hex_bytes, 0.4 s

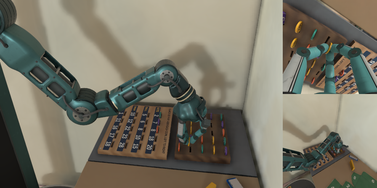R 128 561 695, 0 100 0, -99 0 17, 3, tips 0 -12 153, 8 5 152, -7 4 152. Base. Camera 628, -2 49 87, 100 4 0

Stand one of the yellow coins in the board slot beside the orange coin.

675B857898378077FFFFF80084A7CF7C87D37CD8547C17C5800800800
